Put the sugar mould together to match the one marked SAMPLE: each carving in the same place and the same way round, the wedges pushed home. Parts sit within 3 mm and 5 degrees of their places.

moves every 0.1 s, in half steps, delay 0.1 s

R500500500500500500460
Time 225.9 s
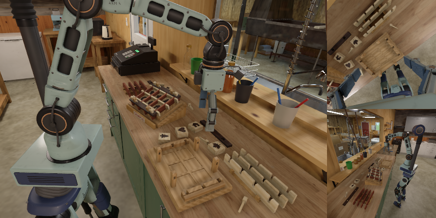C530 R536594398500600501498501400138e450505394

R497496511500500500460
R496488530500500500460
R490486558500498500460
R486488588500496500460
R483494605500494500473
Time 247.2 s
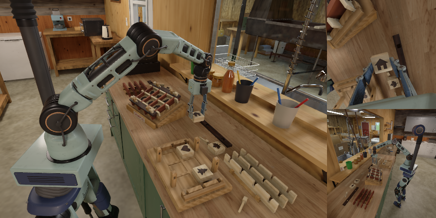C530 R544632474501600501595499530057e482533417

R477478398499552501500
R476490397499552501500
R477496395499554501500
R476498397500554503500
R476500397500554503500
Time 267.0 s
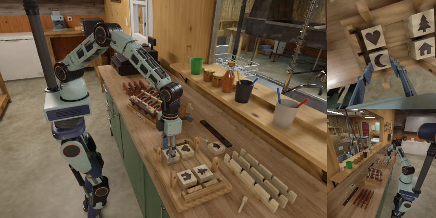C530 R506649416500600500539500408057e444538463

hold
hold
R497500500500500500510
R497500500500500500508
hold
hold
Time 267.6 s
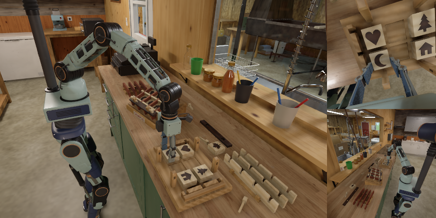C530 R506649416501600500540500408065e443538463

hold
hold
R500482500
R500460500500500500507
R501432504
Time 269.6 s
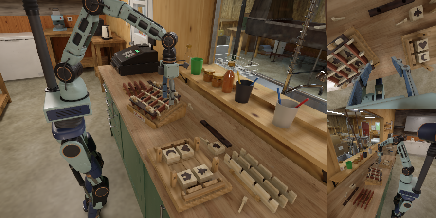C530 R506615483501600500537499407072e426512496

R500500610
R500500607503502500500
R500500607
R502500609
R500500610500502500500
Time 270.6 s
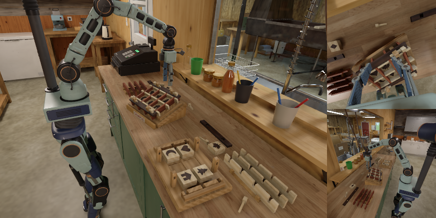C530 R507615543500600500535500406072e428515517

R500500610
R500500610
R500502607
R500502607
R502506609500502500500
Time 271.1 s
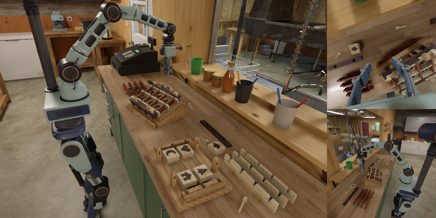C530 R507615574500600500534500406072e432522530

R500514607
R500528605
R502544598
R500564582
R500582565503502500500
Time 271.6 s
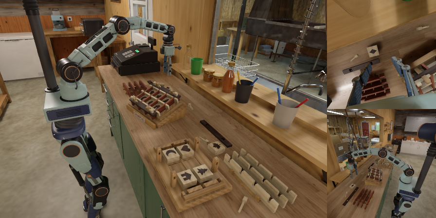C530 R507622602500600499533500406072e439539547

R502588541
R501588524
R501568510
R501544501
R501520499
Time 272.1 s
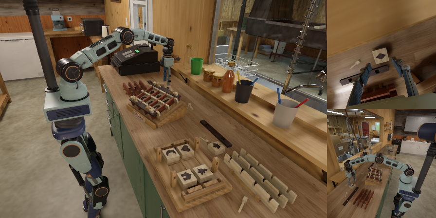C530 R507644610499600500532500405072e442554555

hold
hold
hold
R500512500
R500524500
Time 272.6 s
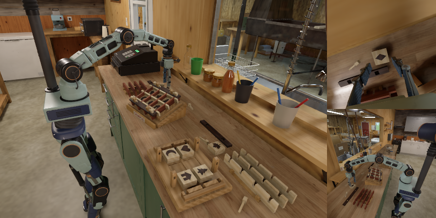C530 R507645610500600501532501405072e443554555

R500538500
R500542500
R500536500
R500524500
R500510500
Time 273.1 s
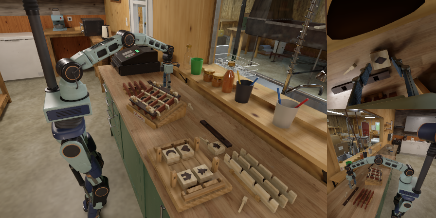C530 R507655610499600500532501405072e444558556

hold
hold
R500500500500500500476
hold
hold
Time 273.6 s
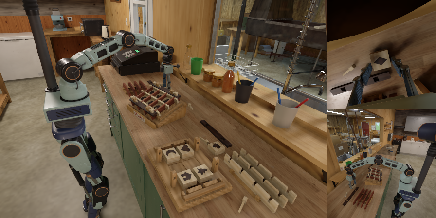C530 R507656610500600501532501405065e444559556

hold
hold
hold
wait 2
R500480500500504500500
R500456500500508500500
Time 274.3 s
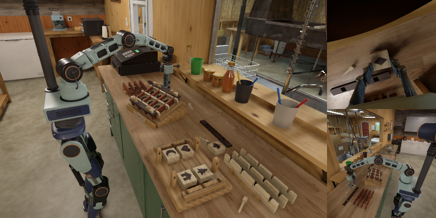C530 R507656610499600500532501405057e444559556

R496424496501518499500
R491402492500530500500
R482388484500540500500
R473392476499546501500
R462404465499550501500
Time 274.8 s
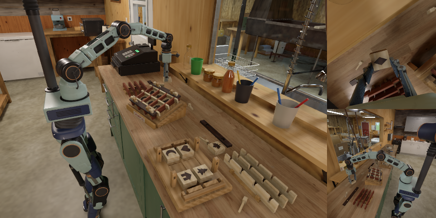C530 R504632608500600501506501400057e439546553

R452418455499552501500
R442434445499554501500
R433452437499554501500
R428472431499556501500
R423486427499556501500
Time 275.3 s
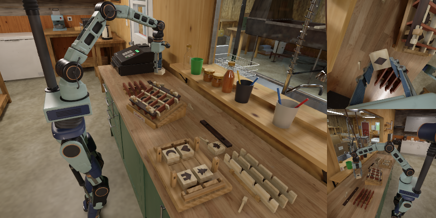C530 R489613593501600501456501410057e423522543

R422496425499554501500
R419500425499552501500
R418500424499548501500
R419502422499544501500
R425506428499538501500
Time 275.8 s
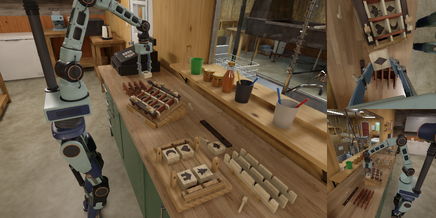C530 R464613570501600501416502446057e399504524

R436508439499530501500
R456510459497520503500
R473512476499510501500
R489508489499504501500
hold
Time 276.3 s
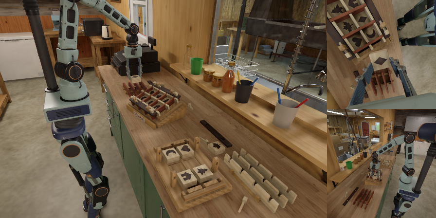C530 R453615560501600501408501461057e392501515

hold
R500500500
hold
B500499500
B500497500
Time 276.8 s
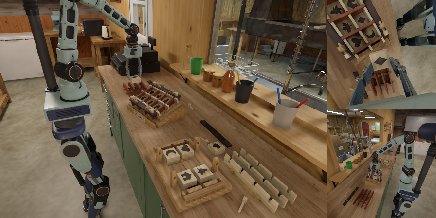C530 R453615560500600500408500461057e392501515

B500495500
B500493500
B500490500
B499488500
B499487500
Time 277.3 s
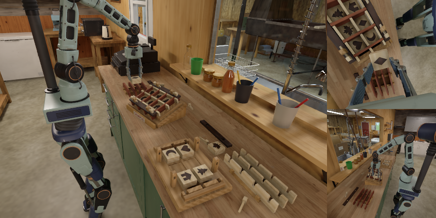C530 R455615557500600500408500461057e393501512

B499485500
B500483500
B500481500
B499479500
B499477500
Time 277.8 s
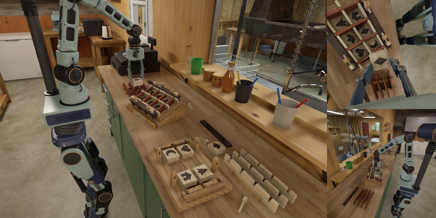C530 R458615548500600500408500461057e397501504

B499475500
B499474500
B499473500
B499471500
B499469500
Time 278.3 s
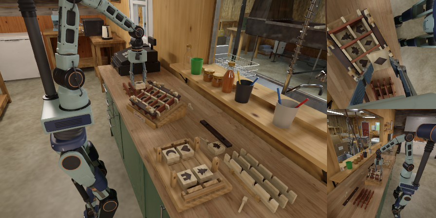C530 R463615535500600500408500461057e402501491

B499468500
B499467501
B499466501
B499465500
B498463500
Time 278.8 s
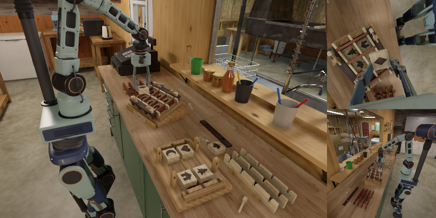C530 R470615518500600500408500461057e408501475

B498463500
B499462500
B499462500
B499461500
B498461500
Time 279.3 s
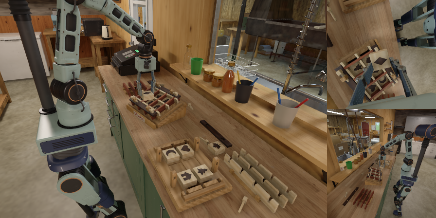C530 R478615499500600501408500460057e416501455

B498460500
B499460500
B499460500
B499460500
B498460500
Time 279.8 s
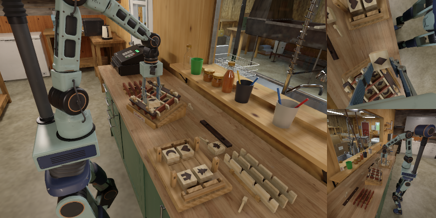C530 R487615476500600501408500460057e426501431

B498460501
B499461501
B499461500
B499462500
B498462500
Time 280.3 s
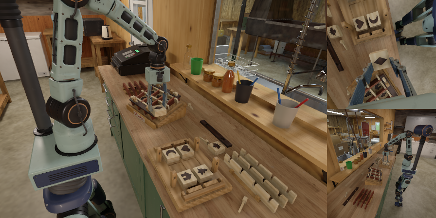C530 R494615458500600500408500460057e432501415

B498463500
B499464500
B499465500
B499467500
B499468500
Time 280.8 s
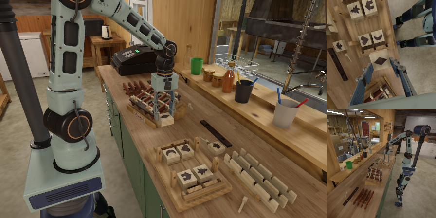C530 R501615439500600501408500460057e440501396

B499468500
B499470500
B499471500
B499472500
B499474500
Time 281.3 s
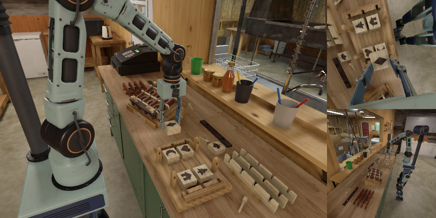C530 R508615424500600501408500460057e446501380

B499476500
B499478500
B499479500
B499481500
B500483500
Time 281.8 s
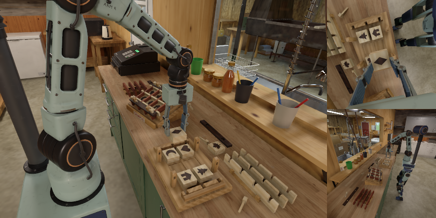C530 R512615412500600501408500460057e451501368

B500486501
B500488501
B499489500
B499491499
B500493500
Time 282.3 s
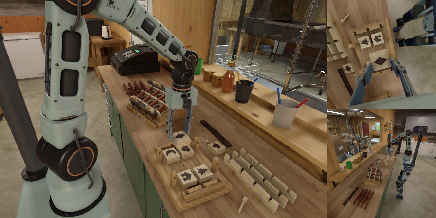C530 R515615405500600500408500460057e454501361

B500496500
B500498500
hold
hold
R499514504
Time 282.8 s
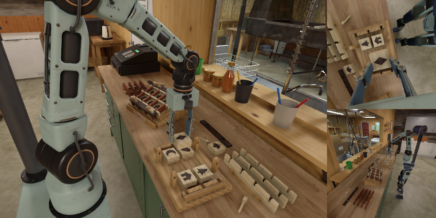C530 R515615404500600501408500460057e455501359

R497530506
R499556504
R499578501
R500582500
R500574500
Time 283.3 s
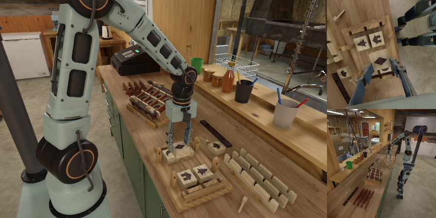C530 R515630405500600500408500460057e459503365

R500554500
R500532500
R499514499
hold
hold
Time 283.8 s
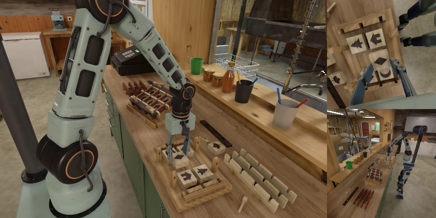C530 R515640405500600500408500460057e465506372

hold
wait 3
R499510501501500501500
R499522501
R500532500
R500534500
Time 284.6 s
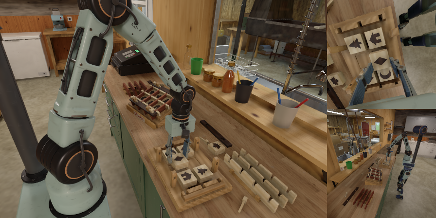C530 R515643405499600501408500460057e466507373

R500526500
R500518500
R499510499
R496506499
hold
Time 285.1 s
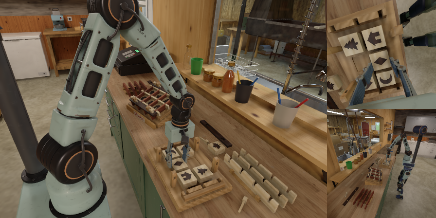C530 R515649405499600501408500460057e470509376

hold
hold
R500500500499500501510
R500500500499500501508
hold
hold
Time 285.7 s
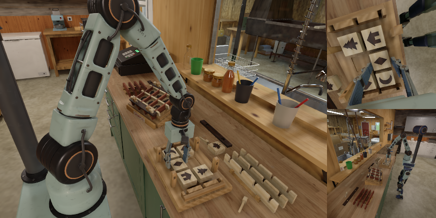C530 R515649405499600501408499460066e470510377

hold
hold
R500484500
R501466501500500500507
R508446506
R523434514
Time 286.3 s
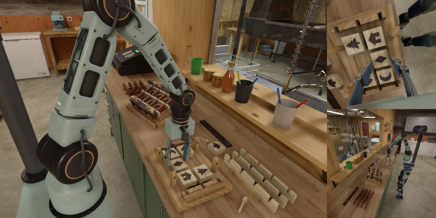C530 R515644405499600501408499460070e468508375

R544438530
R565452545500500500500
R578470555
R581484558
R582492556
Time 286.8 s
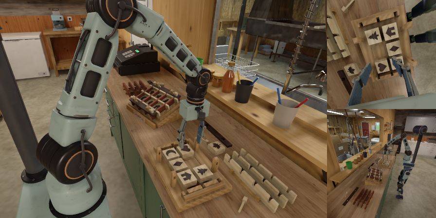C530 R530631416499600501408499460072e469509375

R584498558
R584504558
R584512558
R579520556
R575532552
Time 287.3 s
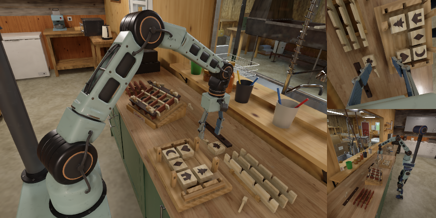C530 R553631431498600500408499460072e485523388

R560548542
R541560530
R521552516
R506536506
R500516500
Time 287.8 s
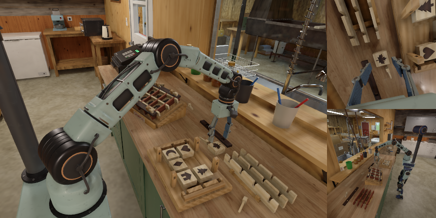C530 R565644440498600500408499460072e497540396

hold
R500500500
hold
R500502500
R500518500499498499500
R500536500
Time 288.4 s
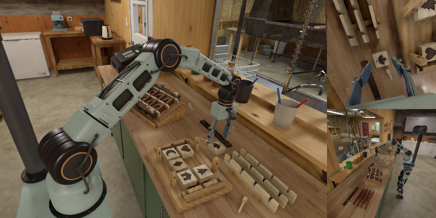C530 R565646440499600501408500460072e497541396

R500542500
R500534500
R500518500
hold
hold
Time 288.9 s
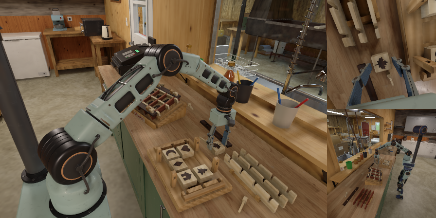C530 R565654440500600500409500460072e498545398

R500500500500500500476
R500500500
hold
hold
hold
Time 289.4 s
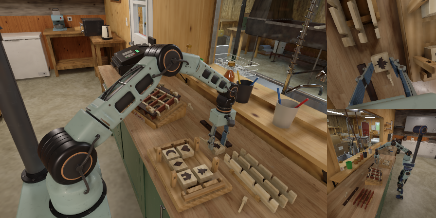C530 R565654440500600500409500460058e498545398

hold
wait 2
R500484500500494500500
R499466499500482500500
R497450497500464500500
R496442496500446500500
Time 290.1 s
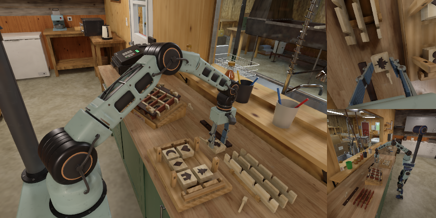C530 R565651440500600500411500454057e498543397

R493440493500436500500
R490444490500432500500
R487452487499432501500
R486458486499432501500
R483462483500432503500
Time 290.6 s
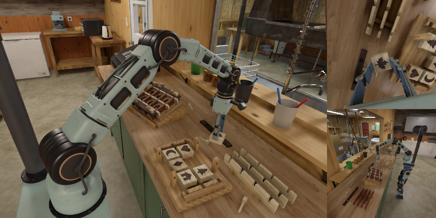C530 R563635437500600500452501412057e495533390

R479466479500432503500
R477472477500432500500
R473476476500432500500
R472480475500432500500
R473486473499432501500
